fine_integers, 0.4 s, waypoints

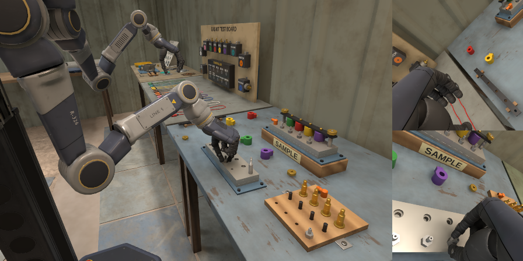R 478 -117 45, 1 0 -100, 90 -44 1, 2, tips 12 34 124, 16 57 125, 6 45 63, -10 43 56, -22 41 51. L 439 347 251, 0 0 -100, -98 18 0, 39, tips 15 -20 124, 21 -75 125, 4 -74 125, -12 -75 122, -27 -77 109. Base. Camera 204 -688 425, 28 87 -41, 94 -33 -5
47757,-11697,4511,26575,16633,171,157,1236,3405,12392,1629,5657,12540,630,4467,6276,-1027,4267,5615,-2178,4134,5116,43882,34675,25051,-20116,24116,26,3935,1458,-1991,12443,2095,-7454,12500,413,-7397,12509,-1239,-7506,12167,-2735,-7743,10942,0,0,0

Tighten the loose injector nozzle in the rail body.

47672,-11819,4506,28043,14106,46,0,2224,5704,11491,1990,3577,11590,625,4417,6299,-1041,4296,5606,-2102,4056,5170,43886,34673,25049,-20115,24113,34,3935,1504,-2017,12433,2091,-7461,12497,414,-7416,12515,-1242,-7504,12163,-2720,-7782,10941,-3,6,1
